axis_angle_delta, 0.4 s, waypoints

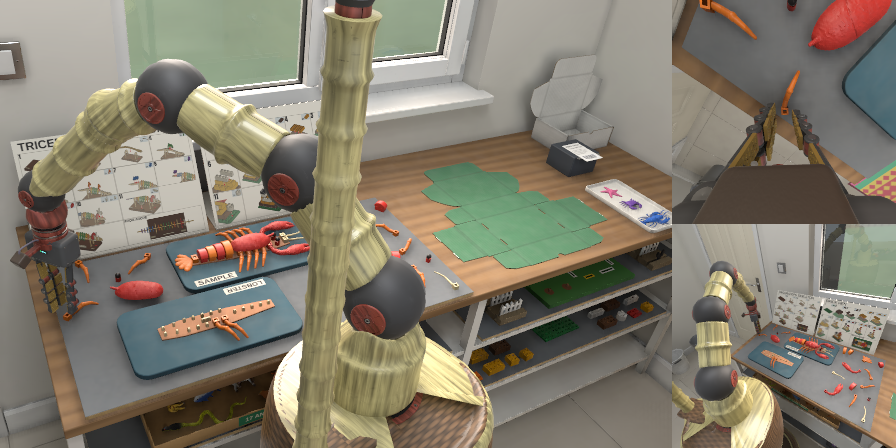R 675 250 57, 0 0 -100, -90 -43 0, 26. Base. Camera -407 604 1000, 56 -61 -56, -69 -72 9

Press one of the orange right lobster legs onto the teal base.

position: -0.2 0.1 -1.3
base: 0.0 0.0 0.0
